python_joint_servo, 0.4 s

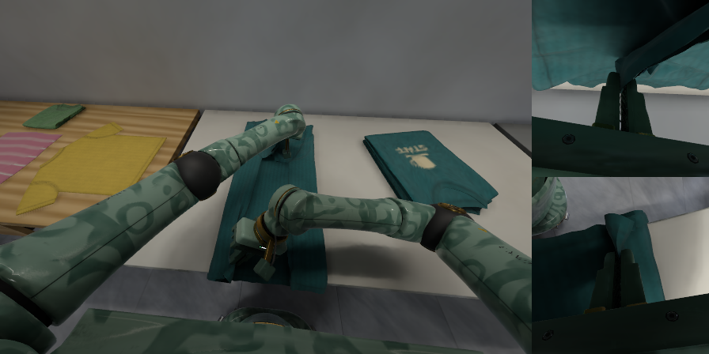R joints 63 19 -84 120 92 -77 110, 269 85 36, -27 56 -78, 0 81 58, 4. L joints 76 -11 -63 36 36 -69 64, 733 -17 51, 69 3 -72, 10 99 13, 4. Torso joints 280. Base. Camera 165 6 488, 62 5 -78, 8 -100 0
right.servo_j([1.107, 0.340, -1.462, 2.100, 1.603, -1.336, 1.923])
right.gripper.move(0.004)
left.servo_j([1.327, -0.198, -1.102, 0.635, 0.622, -1.211, 1.110])
left.gripper.move(0.004)
torso.move(0.280)
base.move(0.000, 0.000, 0.000)

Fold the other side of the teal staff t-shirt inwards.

right.servo_j([1.085, 0.393, -1.456, 2.127, 1.596, -1.315, 1.881])
right.gripper.move(0.006)
left.servo_j([1.353, -0.300, -1.125, 0.435, 0.594, -1.095, 1.066])
left.gripper.move(0.006)
